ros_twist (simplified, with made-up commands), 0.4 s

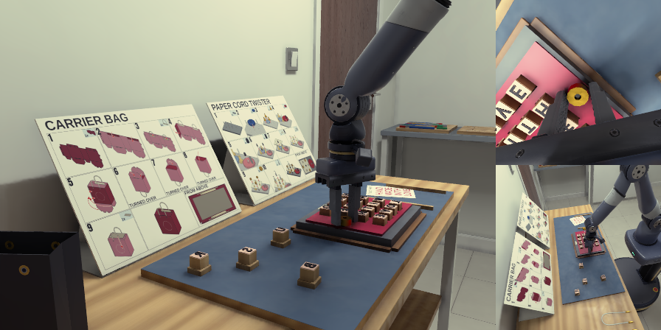R 448 -7 58, -1 0 -100, 51 86 -1, 31. Base. Camera 154 784 337, 54 -82 -20, -84 -55 -1

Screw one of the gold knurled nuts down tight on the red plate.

twist: {linear: {x: -0.002, y: -0.001, z: 0.001}, angular: {x: 0.02, y: 0.00, z: 0.01}}
gripper: {position: 0.000}
cmd_vel: {linear: {x: 0.000, y: 0.000}, angular: {z: 0.000}}
